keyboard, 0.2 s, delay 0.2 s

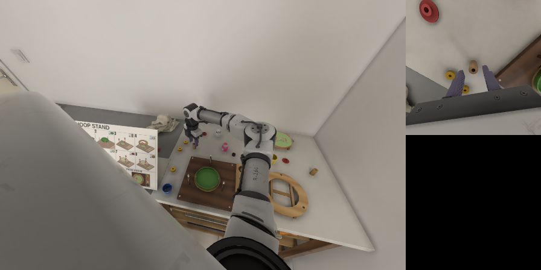R -55 592 574, 1 100 1, 64 0 -76, 42. Base. Camera 648, 0 68 73, 100 0 0

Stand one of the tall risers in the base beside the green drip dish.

> f4
